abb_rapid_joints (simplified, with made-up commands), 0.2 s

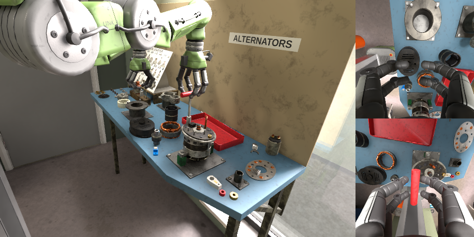R joints -25 6 78 18 136 126 -115, 532 11 264, 0 0 -100, 10 -100 0, 24, tips 19 -20 147, 18 20 146, -18 20 147, -18 -20 146. L joints 19 -5 49 66 125 141 -74, 486 336 194, 0 -1 -100, 100 0 0, 22, tips 18 19 131, 18 -19 130, -18 -18 130, -18 18 130. Torso joints 837. Base. Camera 68 -541 500, 54 72 -43, 81 -58 4
T_ROB_R: MoveAbsJ [-24.7,5.6,78.1,17.5,135.8,125.8,-115.3], v10, fine, tool0;
T_ROB_R: g_MoveTo 24.1;
T_ROB_R: Set_thumb [18.6,-19.8,146.8];
T_ROB_R: Set_index [18.4,20.3,146.3];
T_ROB_R: Set_middle [-18.4,20.1,146.8];
T_ROB_R: Set_ring [-18.4,-20.3,146.4];
T_ROB_L: MoveAbsJ [19.1,-5.0,48.5,66.1,125.5,141.4,-74.0], v10, fine, tool0;
T_ROB_L: g_MoveTo 22.0;
T_ROB_L: Set_thumb [18.4,18.9,130.5];
T_ROB_L: Set_index [18.4,-19.1,130.3];
T_ROB_L: Set_middle [-18.4,-18.4,130.3];
T_ROB_L: Set_ring [-18.4,18.3,130.3];
Set_torso [836.6];
Set_base [0.0,0.0,0.0];

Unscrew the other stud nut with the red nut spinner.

T_ROB_R: MoveAbsJ [-24.2,8.4,75.4,17.3,135.9,125.6,-111.9], v60, fine, tool0;
T_ROB_R: g_MoveTo 23.5;
T_ROB_R: Set_thumb [18.6,-19.9,146.9];
T_ROB_R: Set_index [18.4,20.0,146.2];
T_ROB_R: Set_middle [-18.4,20.3,146.8];
T_ROB_R: Set_ring [-18.4,-19.4,146.2];
T_ROB_L: MoveAbsJ [19.1,-4.9,48.4,66.1,125.5,141.3,-74.0], v10, fine, tool0;
T_ROB_L: g_MoveTo 21.9;
T_ROB_L: Set_thumb [18.4,18.9,130.4];
T_ROB_L: Set_index [18.4,-19.4,130.5];
T_ROB_L: Set_middle [-18.4,-17.8,130.4];
T_ROB_L: Set_ring [-18.4,17.7,130.4];
Set_base [0.0,0.1,0.0];
